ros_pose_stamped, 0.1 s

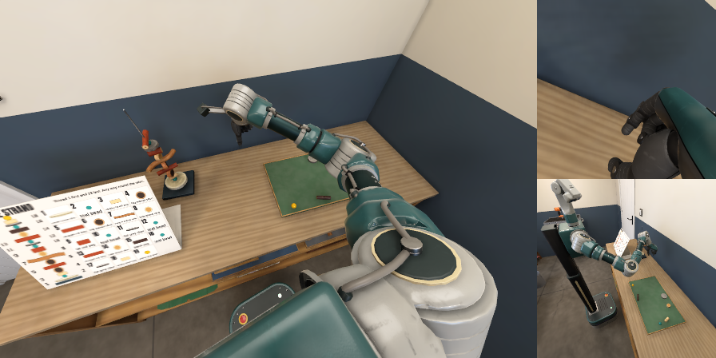R 626 -179 223, -2 7 -100, 93 -35 -4, 18, tips 15 23 124, 16 68 125, 6 43 74, -10 40 65, -22 39 59. Base. Head -28 55. Camera 118 -37 687, 51 -27 -82, -46 -89 0
pose: {position: {x: 0.6259, y: -0.1794, z: 0.2228}, orientation: {x: -0.823, y: -0.567, z: -0.011, w: 0.033}}
gripper: {position: 0.0185}
thumb: {thumb_x: 0.0152, thumb_y: 0.0225, thumb_z: 0.1239}
index: {index_x: 0.0155, index_y: 0.0685, index_z: 0.1250}
middle: {middle_x: 0.0061, middle_y: 0.0435, middle_z: 0.0736}
ring: {ring_x: -0.0102, ring_y: 0.0405, ring_z: 0.0655}
little: {little_x: -0.0215, little_y: 0.0392, little_z: 0.0590}
base: {forward: 0.0000, left: 0.0000, turn_left: 0.000}
head: {pan: -0.481, tilt: 0.955}

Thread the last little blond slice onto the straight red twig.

pose: {position: {x: 0.6116, y: -0.2310, z: 0.2051}, orientation: {x: -0.836, y: -0.547, z: 0.019, w: 0.017}}
gripper: {position: 0.0156}
thumb: {thumb_x: 0.0152, thumb_y: 0.0246, thumb_z: 0.1235}
index: {index_x: 0.0155, index_y: 0.0680, index_z: 0.1249}
middle: {middle_x: 0.0060, middle_y: 0.0437, middle_z: 0.0736}
ring: {ring_x: -0.0102, ring_y: 0.0406, ring_z: 0.0657}
little: {little_x: -0.0204, little_y: 0.0392, little_z: 0.0594}
base: {forward: -0.0001, left: -0.0001, turn_left: 0.000}
head: {pan: -0.480, tilt: 0.955}
